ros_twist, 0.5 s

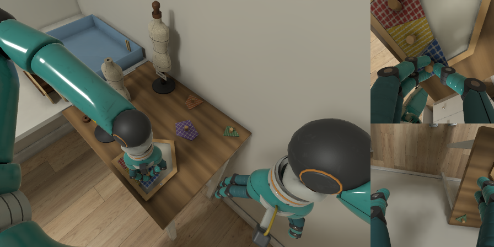R 364 -131 1006, 0 0 -100, 0 100 0, 126, tips 0 -75 146, 12 74 147, -12 74 147. L 346 137 861, 1 -1 -100, 67 -74 1, 2, tips 0 9 145, 12 -11 146, -12 -9 146. Base. Camera 213 -56 1418, 49 29 -82, 53 -85 2

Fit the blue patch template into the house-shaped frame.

right_twist: {linear: {x: 0.000, y: 0.000, z: 0.000}, angular: {x: 0.00, y: 0.00, z: 0.00}}
right_gripper: {position: 0.126}
right_thumb: {thumb_x: 0.000, thumb_y: 0.000, thumb_z: 0.000}
right_index: {index_x: 0.000, index_y: 0.000, index_z: 0.000}
right_middle: {middle_x: 0.000, middle_y: 0.000, middle_z: 0.000}
left_twist: {linear: {x: -0.006, y: -0.004, z: -0.026}, angular: {x: 0.00, y: 0.01, z: -0.04}}
left_gripper: {position: 0.000}
left_thumb: {thumb_x: 0.000, thumb_y: 0.000, thumb_z: 0.000}
left_index: {index_x: 0.000, index_y: 0.000, index_z: 0.000}
left_middle: {middle_x: 0.000, middle_y: 0.000, middle_z: 0.000}
cmd_vel: {linear: {x: 0.000, y: 0.000}, angular: {z: 0.000}}
